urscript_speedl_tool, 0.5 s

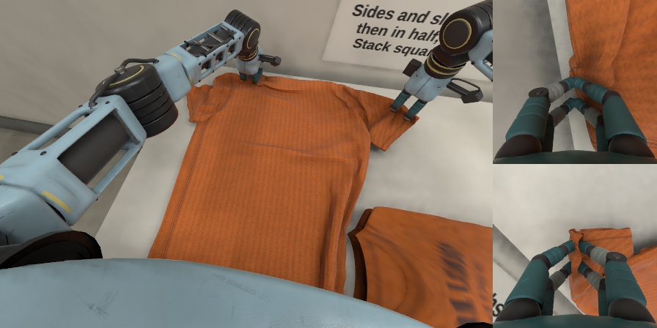R 397 425 399, 13 98 12, -73 17 -67, 0, tips 19 -5 132, 19 11 132, -19 9 132, -19 -6 132. L 24 492 620, 16 88 46, -29 48 -82, 0, tips 18 5 130, 19 -5 131, -19 -5 132, -19 5 131. Base. Head 12 60. Camera 1309, 0 87 49, 100 0 0

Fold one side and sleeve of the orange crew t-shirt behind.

speedl(in_tool([0.007, -0.011, 0.072, -0.06, 0.00, 0.00]), a=5) # right
rq_move(255) # right
set_thumb([0.000, 0.000, 0.000]) # right
set_index([0.000, 0.000, 0.000]) # right
set_middle([0.000, 0.000, 0.000]) # right
set_ring([0.000, 0.000, 0.000]) # right
speedl(in_tool([0.000, 0.000, 0.000, 0.00, 0.00, 0.00]), a=5) # left
rq_move(255) # left
set_thumb([0.000, 0.000, 0.000]) # left
set_index([0.000, 0.000, 0.000]) # left
set_middle([0.000, 0.000, 0.000]) # left
set_ring([0.000, 0.000, 0.000]) # left
set_base([0.000, 0.000, 0.000])
set_head([0.00, 0.00])
